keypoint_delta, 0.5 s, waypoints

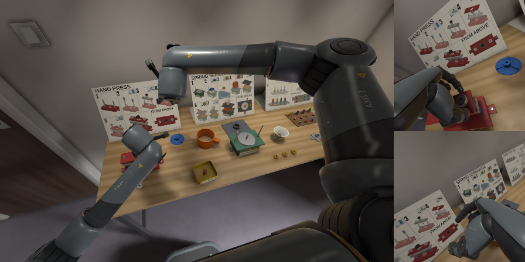R -129 340 494, -63 71 32, 61 19 77, 27, tips 17 17 123, 26 76 125, 6 44 75, -13 40 66. L -221 533 382, 2 100 1, 54 0 -84, 20, tips 17 -21 123, 26 -72 124, 6 -43 71, -13 -41 63. Base. Head -14 47. Camera 656, 0 73 68, 100 0 0

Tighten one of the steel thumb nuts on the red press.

R499500499503501504497499497t500500500i500500500m500500500r500500500 L492500495496501503500501496t500500500i500501501m500499504r500501503 B500500500 E501500
